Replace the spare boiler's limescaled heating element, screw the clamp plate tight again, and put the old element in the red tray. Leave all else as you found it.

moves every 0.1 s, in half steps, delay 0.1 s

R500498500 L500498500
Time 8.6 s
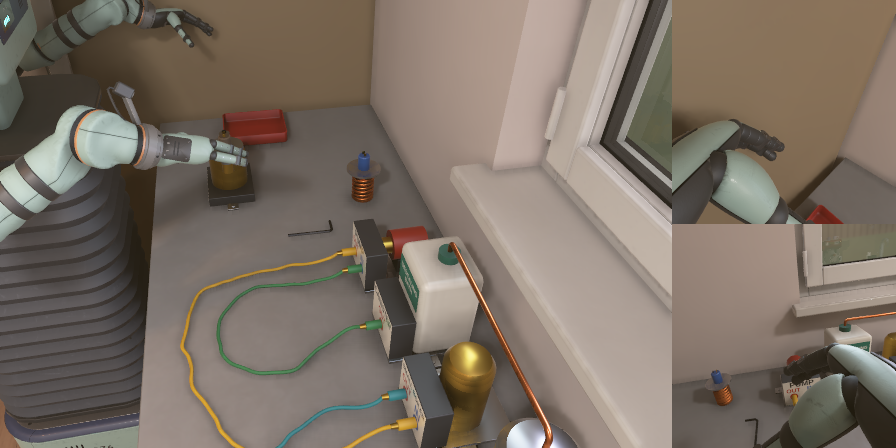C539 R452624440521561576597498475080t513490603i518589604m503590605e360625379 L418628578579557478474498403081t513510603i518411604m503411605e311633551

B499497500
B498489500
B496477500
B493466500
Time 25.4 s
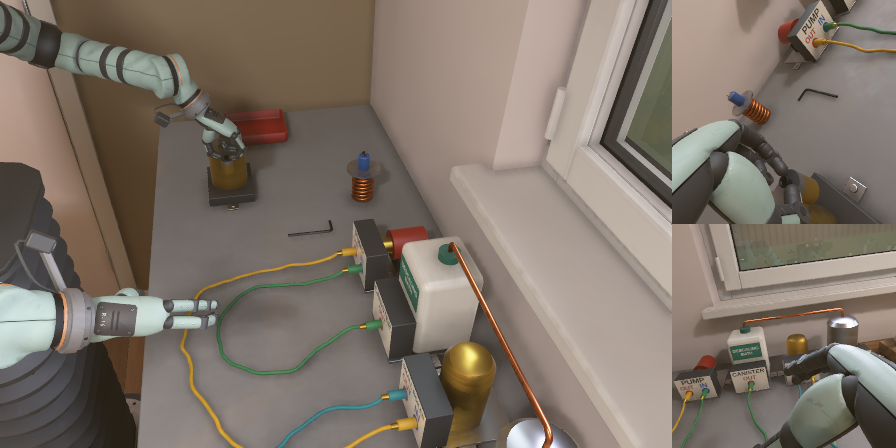C539 R452629363521561576597498475080t513490603i518589604m503590605e362625295 L443662495498600501401498516005t515474591i515448592m506464562e352612522

L502496504497606500500t499500500e542464514
L503496502497606500500
L501496498496606499500i499499500
L500494497497606500500
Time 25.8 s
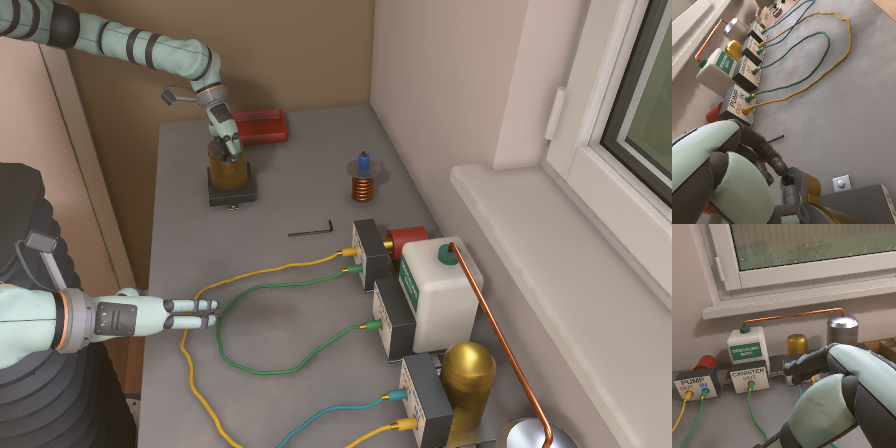C539 R452629363521561576597498475080t513490603i518589604m503590605e362625295 L444662495499600501443499582005t514474591i515448591m506464562e361603526

L501494496500606500500
L500496497500606500500
L500496497500608500500
L498496496502608501500
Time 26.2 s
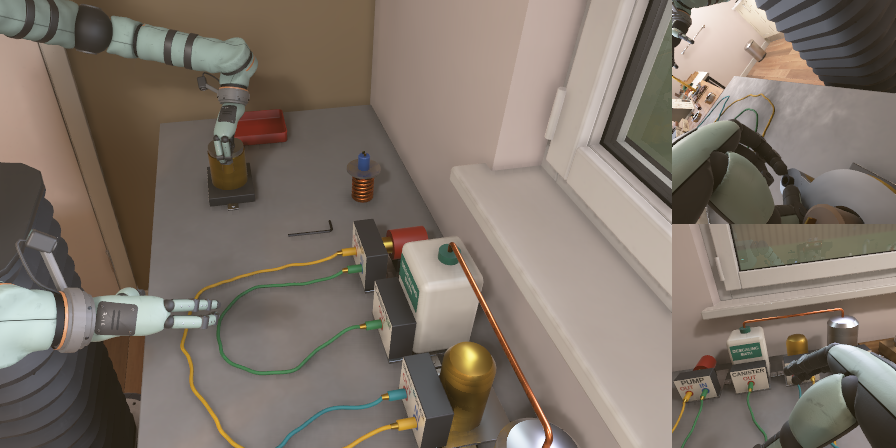C539 R453629363521562576597498475080t513490603i518589604m503590605e362625295 L444662495501600499519501598006t514474591i515447591m506464562e378603519

L497496498503606500500
L498496499503606500500
L498496499502600501500t500497500i500503500
L497496500503562502500t500495500i500505500
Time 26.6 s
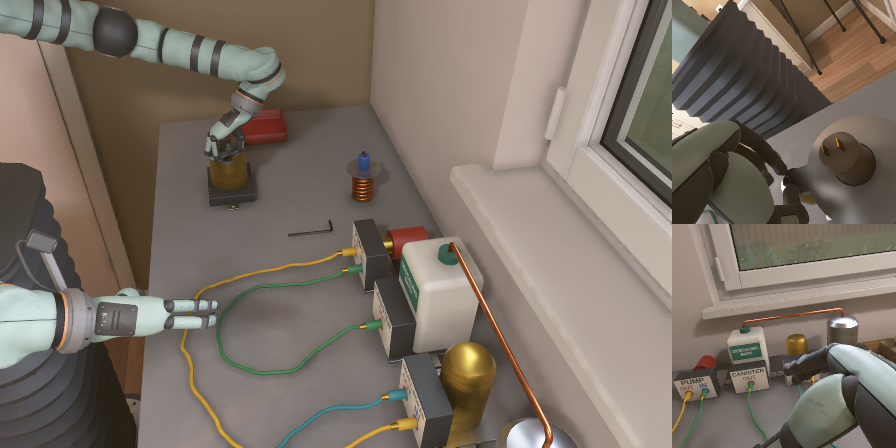C539 R453629362521561576597498475080t513490603i518589604m503590605e362625295 L444662494501600498584500555006t514473591i515447592m506464562e394600508

L497496500504522501500
Li500505500
Lt501500499i501502499
L499498502t501494496i501507496m500500498
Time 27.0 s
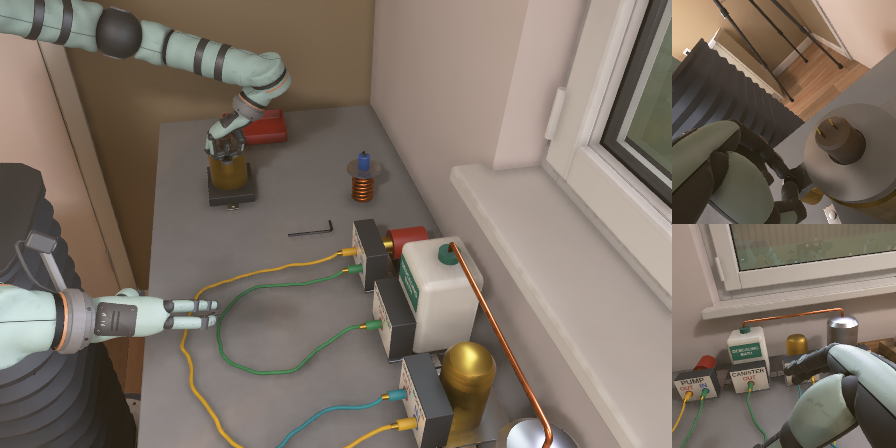C539 R452629362521561576597498475080t513490603i518589604m503590605e362625295 L444662494500600500592500538000t514470591i515451592m506464562e398599505

Lt502489493i502511493m500500497
Lt501493496i501508495
Li501508495m500500497
Lt501492495i500510494
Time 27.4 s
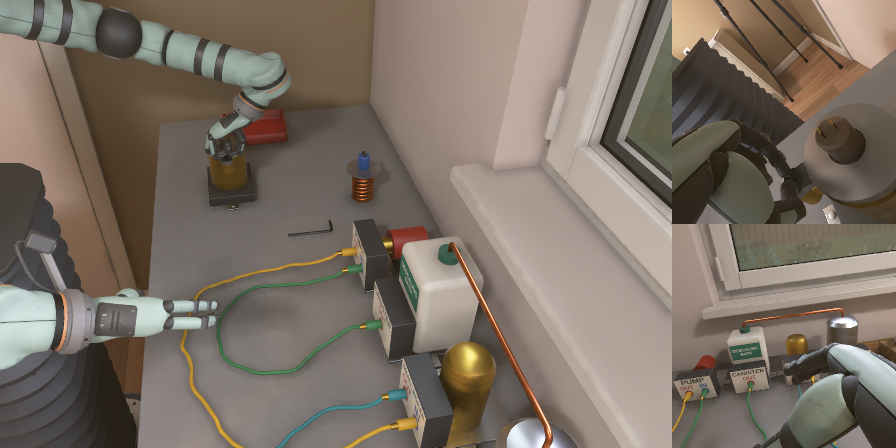C539 R452629362521561576597498475080t513490603i518589604m503590605e362625295 L444662494500600500592500538000t515469590i517452592m506464560e398599504

Lt501491495m500500497
Lt501489494i502511493
Lt502488493i503513492m500500497
L499498502500492500500i502513491
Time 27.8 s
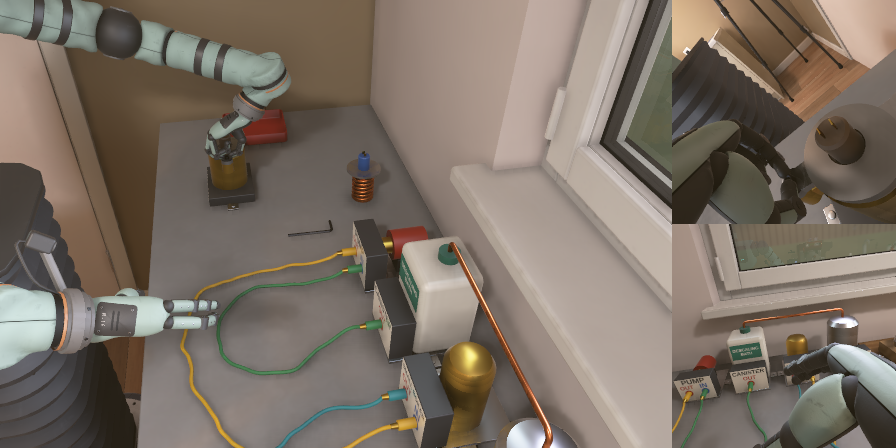C539 R452629362521561576597498475080t513490603i518589604m503590605e362625295 L444662494500600500592500539000t515469590i518452592m506464556e398599504

L498498503500450500500t502486492i501515490m500500498
L499498502498406499500m500499498
L499498502500386500500
L498498503500382500500
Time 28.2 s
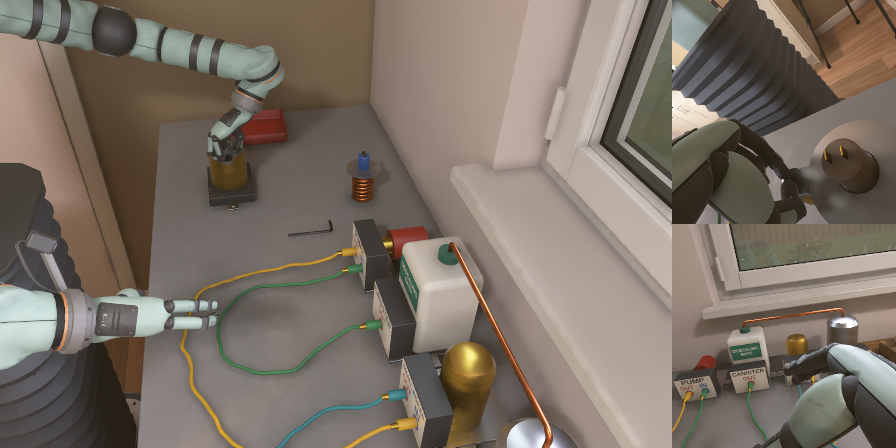C539 R453629362521561576597498475080t513490603i518589604m503590605e362625295 L444662494500600500572500569000t515469590i515452592m506463554e394600509

L498498503501382498500
L498498503501382498500
L496498502498380499500
L496500502498380499500
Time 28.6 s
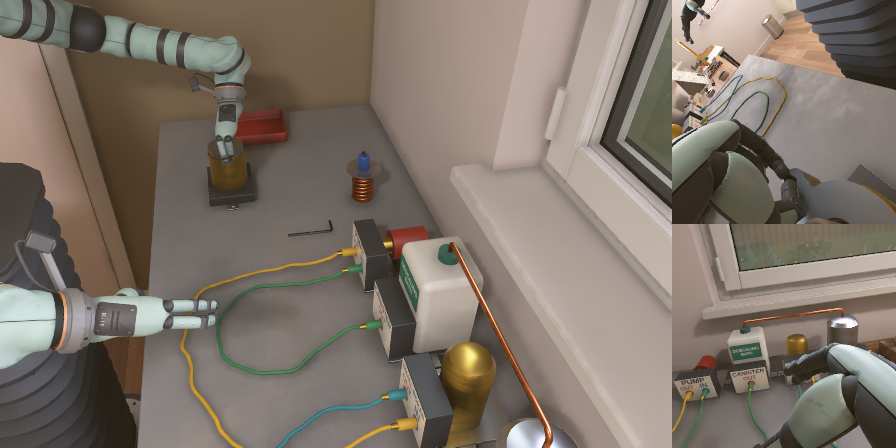C539 R452629362521561576597498475080t513490603i518589604m503590605e362625295 L444662495500600501481499598000t515469590i515452592m506462553e375603520

L496500502500382500500
L494500501500382497500
L494500498500386497500e448514504
L495500496498388499500
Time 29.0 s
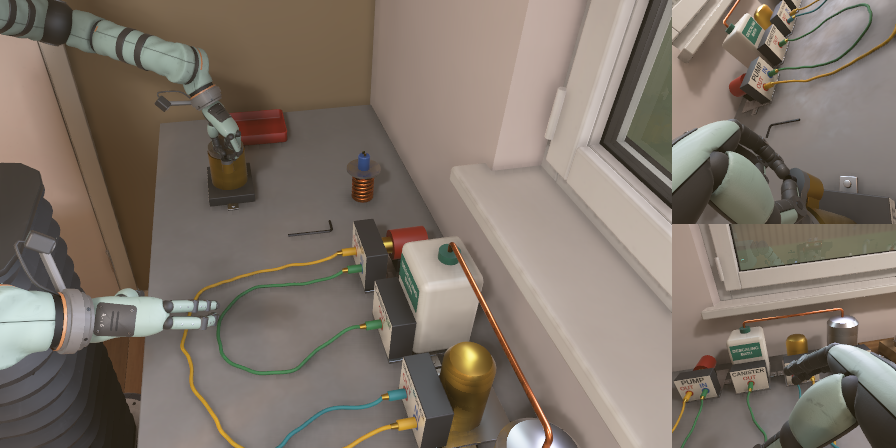C539 R452629362521561576597498475080t513490603i518589604m503590605e362625295 L444662495499600502412498547000t515469590i515452592m506462553e358602527

L495500496498384499500
L495500496500382497500
L497500498502382497500
L498498496501380498500
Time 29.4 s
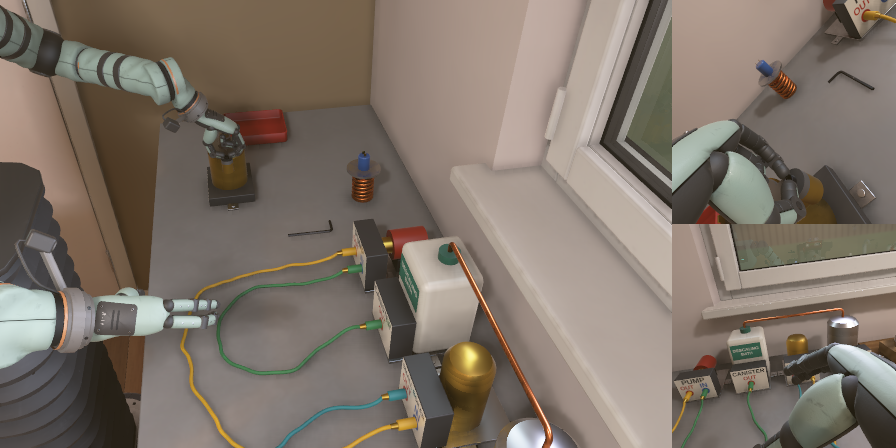C539 R452629363521561576597498475080t513490603i518589604m503590605e362625295 L443662495499600500407499463000t515469590i515452592m506462553e353615519

L498498496501380498500
L500498497503386500500t501488494i502512493
L498500496502426501500t501495498i501505498
L498500496502472501500t501500500i500499500
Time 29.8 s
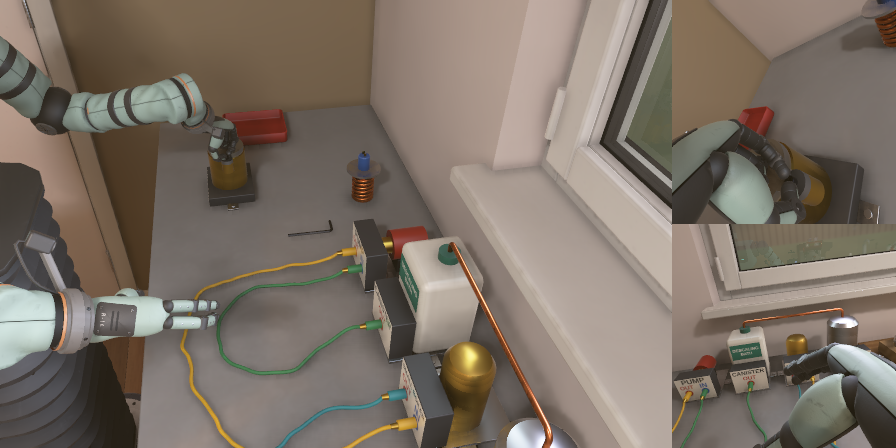C539 R452629362521561576597498475080t513490603i518589604m503590605e362625295 L443662495500600500465499406000t514470590i517452592m506462553e362634493

L500500497t501502500i499499500
Lt501503500i500498500
Lt500503500i499497500
Lt500503500i499496500
